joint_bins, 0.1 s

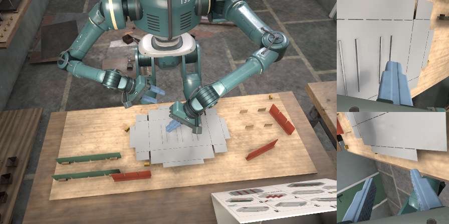R joints 15 48 -33 127 -93 64 -135, 322 -71 81, -1 81 -59, 1 -59 -81, 50. L joints 85 25 -100 87 -72 46 -136, 489 -37 84, 0 -61 -79, -15 -78 60, 0. Torso joints 366. Base. Camera 979 -67 833, -60 3 -80, 9 100 -2

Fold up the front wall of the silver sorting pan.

128 128 128 128 128 128 128 117 126 127 127 126 127 127 127 0 128 128 128 128
